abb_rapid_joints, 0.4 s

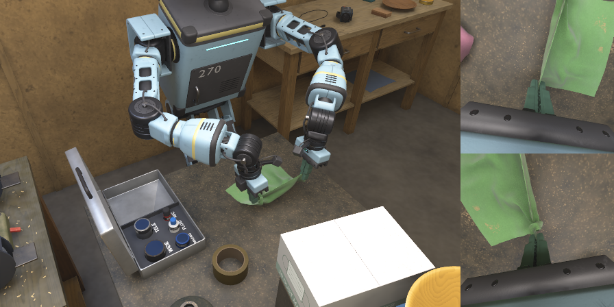R joints 102 29 -87 73 87 -80 -47, 594 -167 79, -1 14 -99, 100 1 -1, 2. L joints 120 4 -121 57 -60 64 -45, 605 23 94, 0 -14 -99, -100 0 0, 2. Torso joints 438. Base. Camera 1238 -627 930, -66 39 -65, 51 86 0
T_ROB_R: MoveAbsJ [101.9,28.8,-86.7,72.5,87.5,-80.0,-47.4], vmax, fine, tool0;
T_ROB_R: g_MoveTo 1.9;
T_ROB_L: MoveAbsJ [119.9,3.6,-120.7,57.0,-60.2,63.5,-45.1], vmax, fine, tool0;
T_ROB_L: g_MoveTo 1.8;
Set_torso [438.3];
Set_base [0.0,0.0,0.0];

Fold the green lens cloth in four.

T_ROB_R: MoveAbsJ [101.6,26.8,-86.5,68.2,87.2,-79.7,-49.7], vmax, fine, tool0;
T_ROB_R: g_MoveTo 2.9;
T_ROB_L: MoveAbsJ [117.8,1.8,-120.2,51.4,-60.1,64.7,-48.1], vmax, fine, tool0;
T_ROB_L: g_MoveTo 2.9;
Set_base [0.0,0.1,0.0];
